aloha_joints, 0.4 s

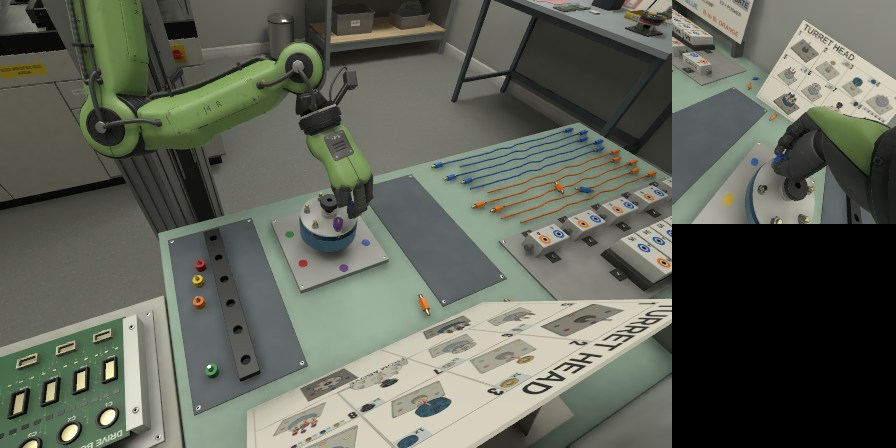R joints -4 29 120 -91 63, 439 -341 967, 9 6 -99, 60 -80 0, 7, tips 15 35 124, 24 58 125, 6 58 126, -10 42 56. Torso joints 830. Base. Camera 431 -755 1365, -3 67 -74, 99 9 5
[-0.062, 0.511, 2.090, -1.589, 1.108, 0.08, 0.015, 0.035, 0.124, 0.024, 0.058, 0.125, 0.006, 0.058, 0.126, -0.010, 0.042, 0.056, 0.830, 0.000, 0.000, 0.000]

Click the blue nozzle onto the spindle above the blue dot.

[-0.069, 0.507, 2.076, -1.564, 1.099, 0.00, 0.017, 0.057, 0.116, 0.021, 0.047, 0.121, 0.006, 0.046, 0.120, -0.010, 0.042, 0.056, 0.830, 0.000, 0.000, 0.000]
